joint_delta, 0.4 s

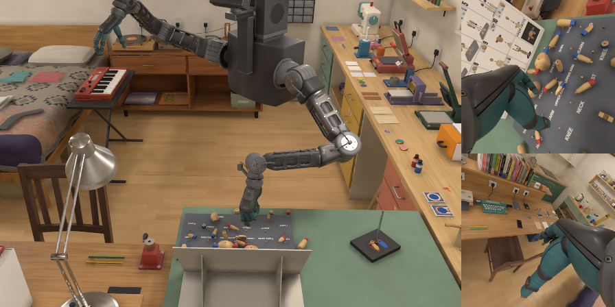R joints 107 79 -67 103 -93 95 -157, 478 -434 610, 0 0 -100, 100 0 0, 96, tips 15 -12 123, 21 106 124, 4 106 125, -13 107 122. L joints 1 56 -22 117 29 -82 47, 416 358 114, -31 9 -95, -93 -25 28, 38, tips 15 -10 124, 15 -83 125, 6 -44 74, -10 -40 66. Torso joints 760. Base. Camera 1362 1228 1186, -59 -62 -52, -72 69 0

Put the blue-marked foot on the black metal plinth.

Rt500500500 L468536512479571678356501t500501500i501500501m500500500r500500500 B500500500
